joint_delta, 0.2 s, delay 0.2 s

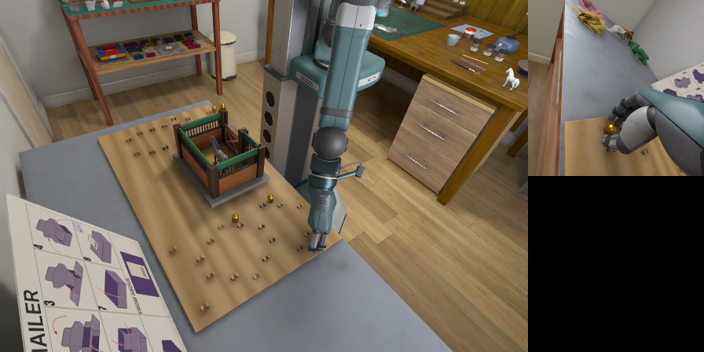R joints 45 46 102 -4 0, 491 -414 29, -1 2 -100, 70 -71 -2, 26, tips 15 26 124, 24 67 126, 6 67 125. Torso joints 607. Base. Camera 748 -786 653, -56 43 -70, 56 83 6

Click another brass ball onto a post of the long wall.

R500501500499500489t500505500i500493500m500495500 B500500500
